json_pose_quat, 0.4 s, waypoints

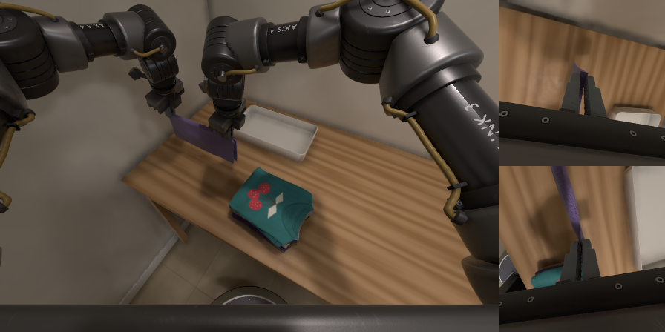R 582 65 218, 24 8 -97, 84 -51 17, 4. L 697 272 214, 30 22 -93, 84 -51 15, 9. Base. Head 0 52. Camera 125 0 648, 61 0 -79, 0 -100 0
{"right": {"position": [0.582, 0.065, 0.218], "rotation": [0.027, 0.860, 0.494, 0.126], "gripper": 0.004}, "left": {"position": [0.697, 0.272, 0.214], "rotation": [0.021, -0.849, -0.493, -0.190], "gripper": 0.009}, "base": [0.000, 0.000, 0.000], "head": [0.000, 0.909]}

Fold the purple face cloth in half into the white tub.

{"right": {"position": [0.599, 0.043, 0.244], "rotation": [0.060, 0.846, 0.510, 0.142], "gripper": 0.002}, "left": {"position": [0.709, 0.254, 0.242], "rotation": [-0.013, -0.836, -0.508, -0.206], "gripper": 0.006}, "head": [-0.001, 0.909]}
